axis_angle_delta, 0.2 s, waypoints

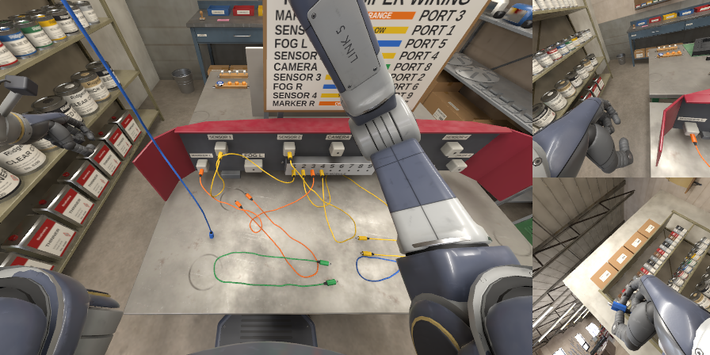R 329 201 1549, -60 76 24, 79 53 32, 3, tips 18 34 106, 19 58 107, 6 45 62, -10 43 55, -22 42 50. L 473 447 1104, 19 -33 -93, -87 -50 0, 15, tips 18 -26 106, 17 -69 107, 6 -44 74, -10 -41 66, -22 -40 59. Base. Head 0 52. Camera 108 2 1437, 61 0 -79, 0 -100 0

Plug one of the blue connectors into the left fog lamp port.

right gripper: 0.0; thumb: 0.1 0.8 -0.4; index: 0.1 -0.9 -0.4; middle: 0.0 0.0 0.0; ring: 0.0 0.0 0.1; little: 0.1 -0.1 0.1
left rotation: 1.00 0.08 0.02 0.1; thumb: 0.0 0.0 0.0; index: 0.0 -0.1 0.0; middle: 0.0 0.0 0.0; ring: 0.0 0.0 -0.1; little: 0.0 0.0 0.0
base: 0.0 0.0 0.0
head: -0.2 0.0
